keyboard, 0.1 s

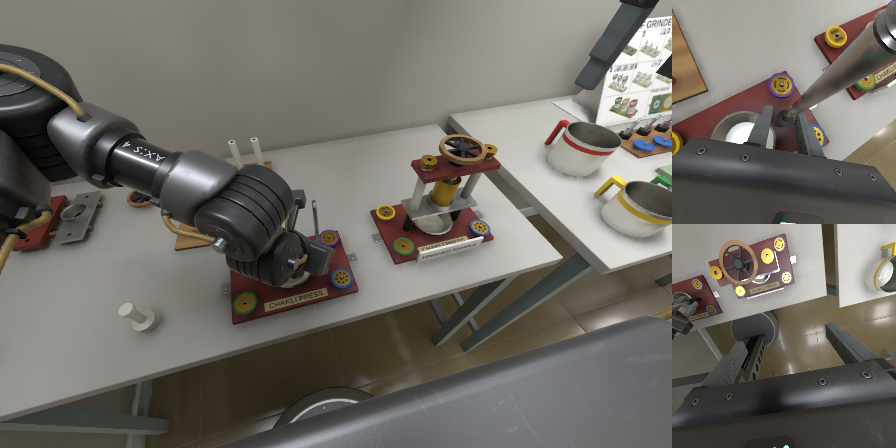R 339 127 327, 0 100 0, 97 0 24, 110. L -37 461 306, 27 79 55, 90 0 -44, 32. Base. Camera 536, 0 78 63, 100 0 0

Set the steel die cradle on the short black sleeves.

L> r11
